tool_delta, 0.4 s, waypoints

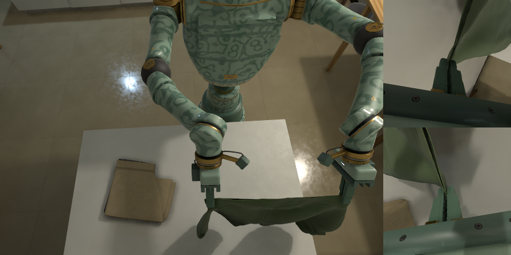R 20 716 134, 2 77 -63, 2 -63 -77, 3. L 379 715 140, 1 77 -64, -1 64 77, 3. Base. Camera 1246, -4 89 45, 100 4 0

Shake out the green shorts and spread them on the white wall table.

R500505503499500500497 L499495503501500500497 B500500500
